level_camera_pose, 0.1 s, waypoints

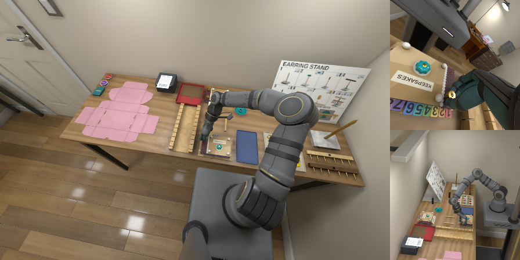R 59 668 347, 1 100 0, -59 1 -81, 13, tips 12 26 105, 18 53 106, 3 51 104. Base. Head 9 60. Camera 709, 0 86 50, 100 0 0
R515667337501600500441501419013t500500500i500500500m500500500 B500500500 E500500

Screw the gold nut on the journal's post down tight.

R515667337500600500425500434000t503516495i499489497m500497499 B500501500 E499500
